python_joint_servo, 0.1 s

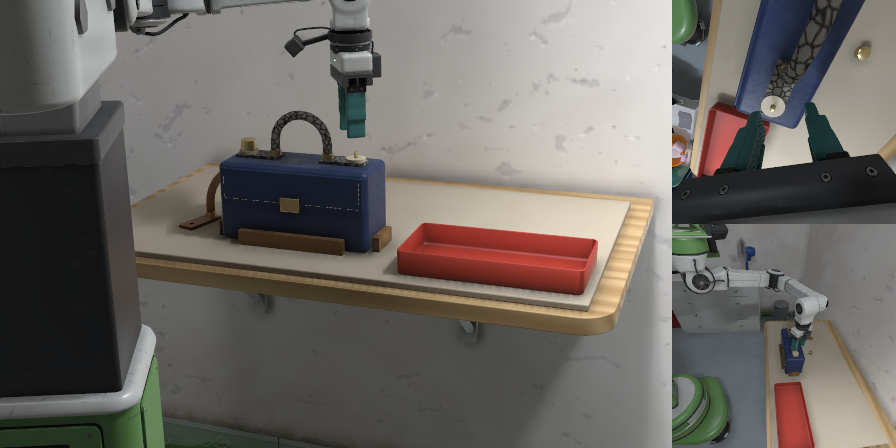R joints -5 81 88 97 -81 -93 -10, 666 -334 207, 1 0 -100, 99 15 1, 45. Torso joints 432. Base. Camera -962 -239 595, 95 -4 -32, -5 -100 -3
arm.servo_j([-0.088, 1.417, 1.530, 1.687, -1.416, -1.624, -0.169])
arm.gripper.move(0.045)
torso.move(0.432)
base.move(0.000, 0.000, 0.000)

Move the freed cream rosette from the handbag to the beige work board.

arm.servo_j([-0.076, 1.405, 1.541, 1.708, -1.410, -1.617, -0.033])
